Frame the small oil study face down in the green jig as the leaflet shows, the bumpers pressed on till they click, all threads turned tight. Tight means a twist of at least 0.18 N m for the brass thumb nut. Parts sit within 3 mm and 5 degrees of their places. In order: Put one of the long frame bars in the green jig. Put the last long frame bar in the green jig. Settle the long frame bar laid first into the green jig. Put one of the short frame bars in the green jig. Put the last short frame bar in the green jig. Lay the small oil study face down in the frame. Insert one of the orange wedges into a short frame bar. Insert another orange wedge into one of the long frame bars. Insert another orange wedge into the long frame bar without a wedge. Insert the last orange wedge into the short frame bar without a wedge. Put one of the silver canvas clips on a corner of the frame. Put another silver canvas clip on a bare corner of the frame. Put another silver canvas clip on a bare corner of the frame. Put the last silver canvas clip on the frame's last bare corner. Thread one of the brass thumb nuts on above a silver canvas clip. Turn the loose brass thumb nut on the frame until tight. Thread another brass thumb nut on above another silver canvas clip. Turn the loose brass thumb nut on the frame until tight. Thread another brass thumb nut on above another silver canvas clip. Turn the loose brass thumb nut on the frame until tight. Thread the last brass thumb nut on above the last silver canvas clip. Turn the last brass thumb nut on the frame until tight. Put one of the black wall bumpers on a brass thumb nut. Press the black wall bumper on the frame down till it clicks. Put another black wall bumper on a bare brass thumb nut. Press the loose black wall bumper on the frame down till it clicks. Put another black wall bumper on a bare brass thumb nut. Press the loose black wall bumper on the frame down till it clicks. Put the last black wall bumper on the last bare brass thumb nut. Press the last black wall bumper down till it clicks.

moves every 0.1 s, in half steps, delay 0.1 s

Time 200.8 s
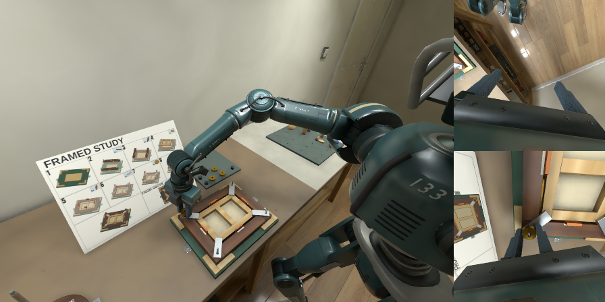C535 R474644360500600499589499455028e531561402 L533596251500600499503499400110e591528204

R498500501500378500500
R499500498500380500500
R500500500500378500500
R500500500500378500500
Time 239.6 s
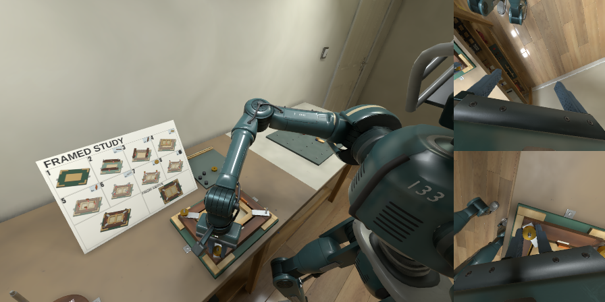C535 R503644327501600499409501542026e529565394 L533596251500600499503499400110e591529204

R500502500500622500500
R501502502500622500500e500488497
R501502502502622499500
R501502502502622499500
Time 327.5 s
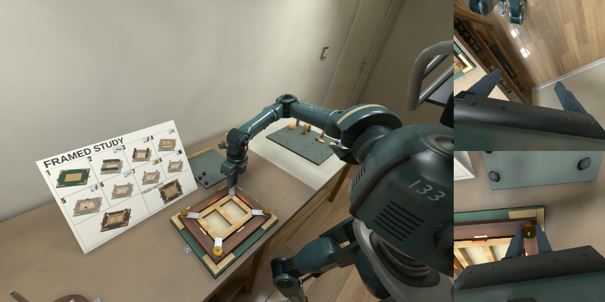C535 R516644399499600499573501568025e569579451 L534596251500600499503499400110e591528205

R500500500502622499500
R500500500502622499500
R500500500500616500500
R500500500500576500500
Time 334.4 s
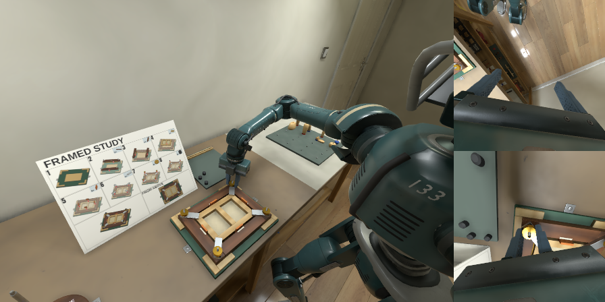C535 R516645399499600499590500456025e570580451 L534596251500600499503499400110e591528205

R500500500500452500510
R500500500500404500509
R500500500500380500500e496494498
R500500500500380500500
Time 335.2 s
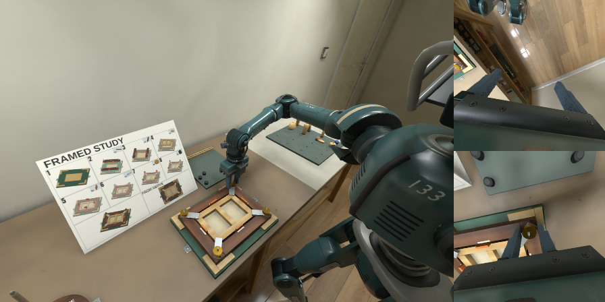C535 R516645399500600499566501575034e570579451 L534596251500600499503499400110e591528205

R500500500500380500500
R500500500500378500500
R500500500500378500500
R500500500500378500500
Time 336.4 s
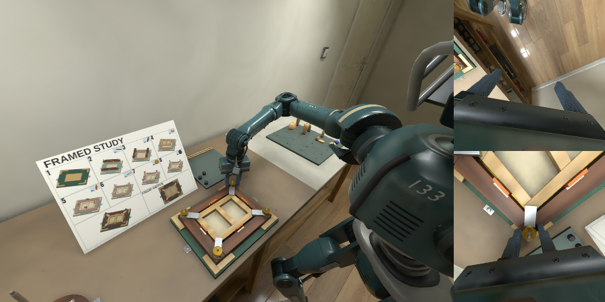C535 R516645399500600500405500468034e569577451 L534596251500600499503499400110e591528205

R500500500500378500500
R500500500500376500500
R500502500500378500500
R500500500500386500500
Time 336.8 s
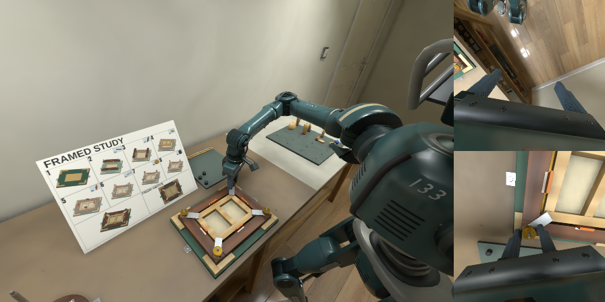C535 R516645399499600500464500407034e569576451 L534596251500600499503499400110e591528205

R500500500500428500500e497492500
hold
R500498500500496500500
hold
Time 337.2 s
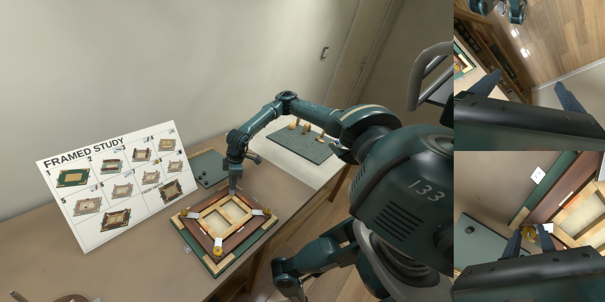C535 R515645398499600500506500400034e568575451 L534596251500600499503499400110e591528205

R500500500500508500481
R500500500500548500500
R500500500500592500500
R500500500499618498500
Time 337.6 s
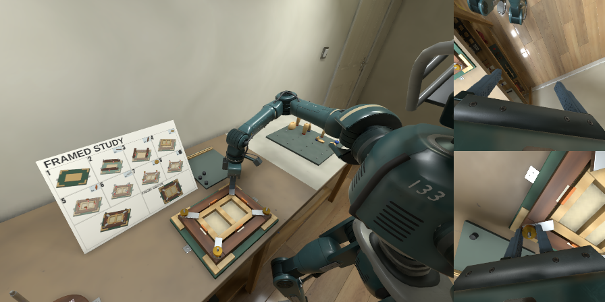C535 R516645399499600500474500404027e569576451 L533596251500600499503499400110e591528205

R500500500500622500500
R500500500500622500500
R500500500500620500500e501496502
R499500498500622500500
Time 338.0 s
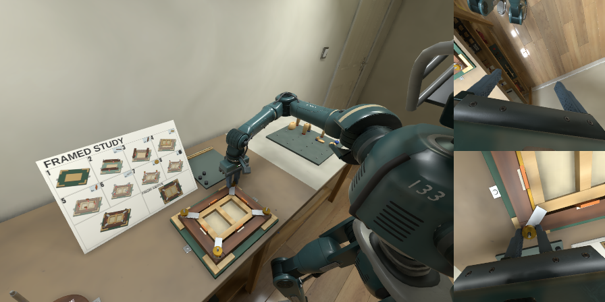C535 R516645399500600500415500448027e569577451 L534596251500600499503499400110e591528205

R499500498500624500500
R499500498500622500500
R499500498500622500500
R499500498500620500500
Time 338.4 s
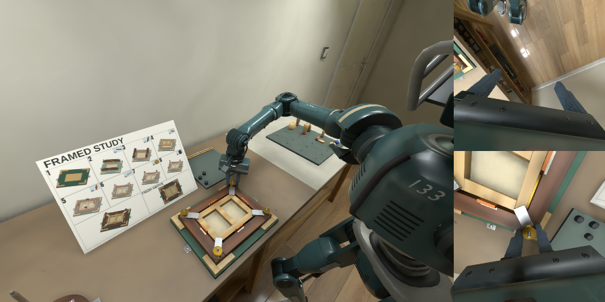C535 R516645399500600499406500533027e569577451 L534596251500600499503499400110e591528205

R499500498500620500500
R499500498500622500500e500500500
R499500498500622500500
R499500498500620500500
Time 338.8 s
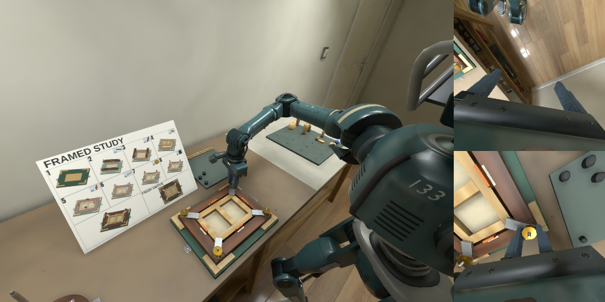C535 R516645399500600499474501597027e569578451 L534596251500600499503499400110e591528205

R499500498500618500500
R500500500502590499500
R502500499500560500500
R502500499500546500500e496492498
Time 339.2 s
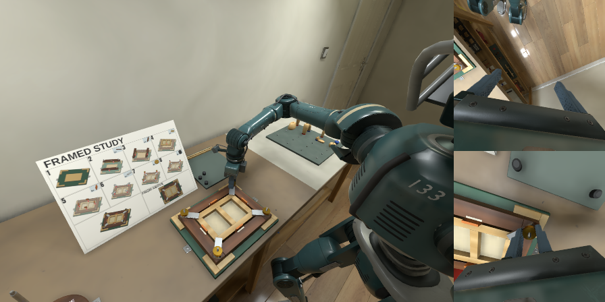C535 R515645399499600499538501593026e570579451 L534596251500600499503499400110e591528205

R500500500500484500500e500500500
hold
hold
hold
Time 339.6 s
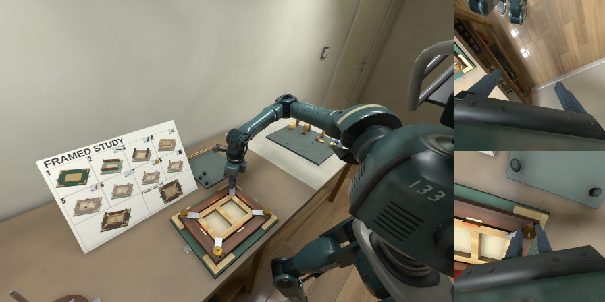C535 R515645399499600499532501595025e570579451 L534596251500600499503499400110e591528205

hold
R500500500500514500500
R500500500500526500500
R500500500500524500500
hold
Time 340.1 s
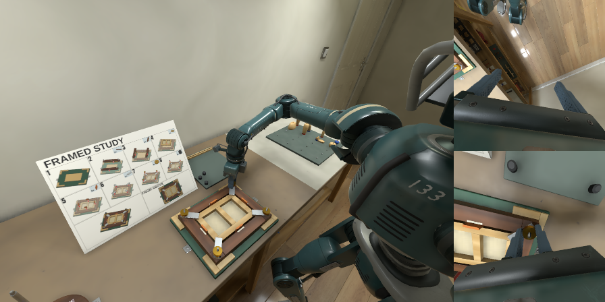C535 R515645399499600499539501592025e570579451 L534596251500600499503499400110e591528205

hold
R500500500500502500511
hold
hold
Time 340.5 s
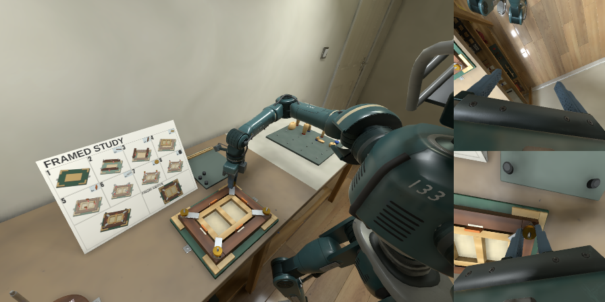C535 R515645399499600499543501590031e570579451 L534596251500600499503499400110e591528205

hold
hold
hold
R500488500
R498472501500502500500
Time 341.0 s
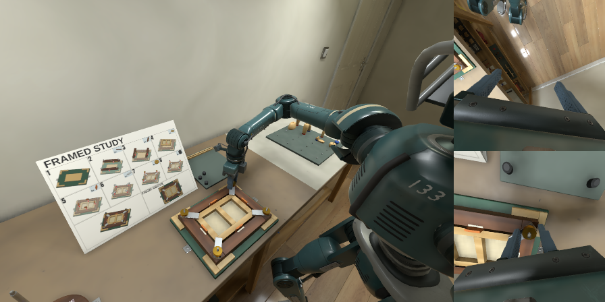C535 R516644399499600499543501590036e570579451 L534596251500600499503499400110e591528205

R493456504500508500500
R486448509500516500497
R472446520500534500500
R460450533502554499500
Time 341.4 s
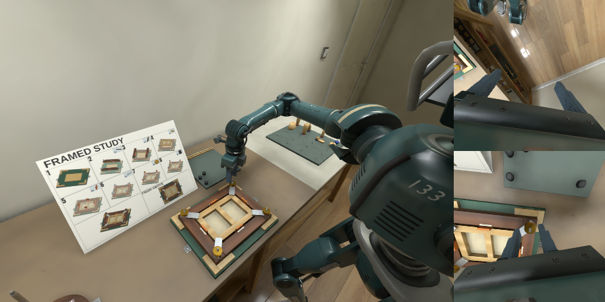C535 R513635400499600499551501586033e570577451 L534596251500600499503499400110e591528205

R448466540502570499500
R440482547502580499497
R435500551500584500500e476494486
R437516549501584502500
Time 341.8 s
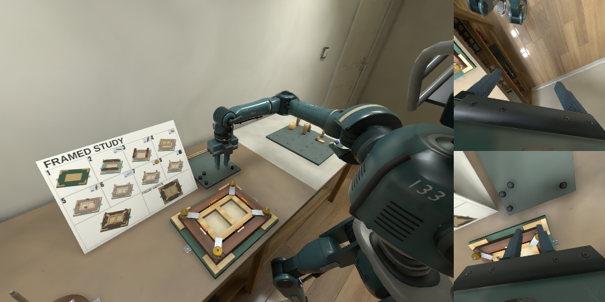C535 R501629410500600499590500543030e565575449 L534596251500600499503499400110e591528205

R440532547503580500500
R448542543503574500500
R457546536501562502500
R463544528501550502500
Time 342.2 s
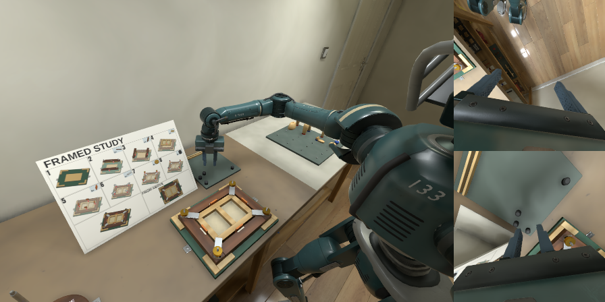C535 R490637419501600499599499490030e560578445 L533596251500600499503499400110e591528205

R472538520501536502500
R481532515501524502500
R488524510501516502500
R494518505500508500500
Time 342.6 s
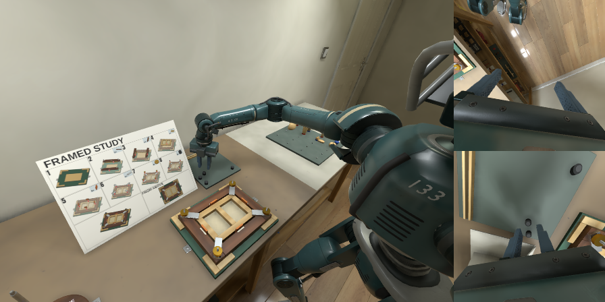C535 R485643422500600500596500471030e557580443 L534596251500600499503499400110e591528205

R497512503
R499508498500500500500
hold
hold
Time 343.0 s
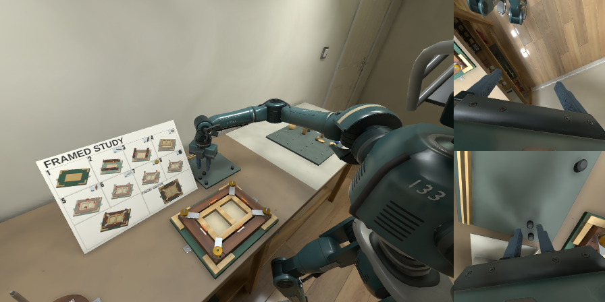C535 R485646423500600500595500468030e557581442 L534596251500600499503499400110e591528205

hold
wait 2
R501508502
R504518502
R504528502
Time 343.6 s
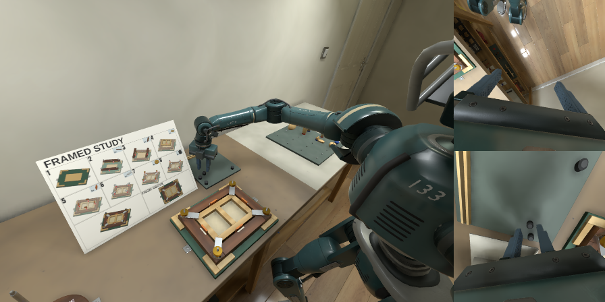C535 R485647423500600500595500468030e557582442 L534596251500600499503499400110e591528205

R504530502
R501526502
R500518500
hold
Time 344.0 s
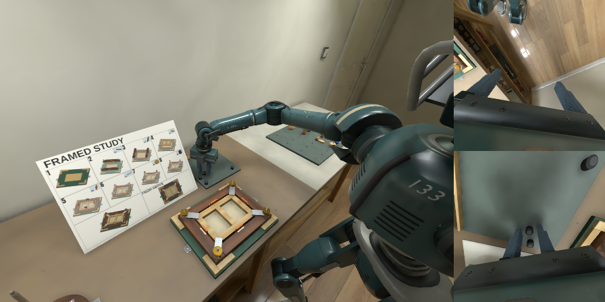C535 R485653423500600500595499468030e557584441 L534596251500600499503499400110e591528205

R500502500
hold
R500500500501500502476
R500500500
hold
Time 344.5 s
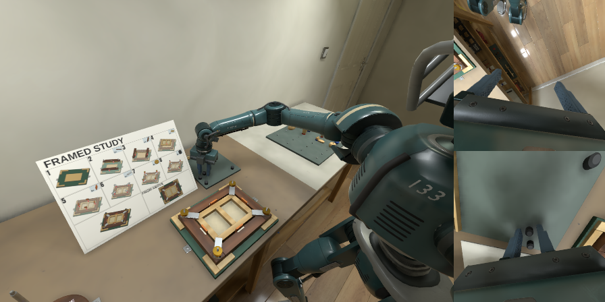C535 R485653423500600500595500468029e557584441 L534596251500600499503499400110e591528205

hold
hold
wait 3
R502488499
R508476494499498498500
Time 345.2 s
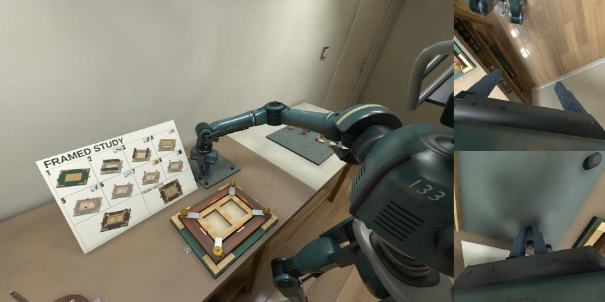C535 R485653423500600500595500468015e557584442 L534596251500600499503499400110e591528205

R522462482499492498500
R540456467500486500500
R561452452500478500500
R577454439499472498500
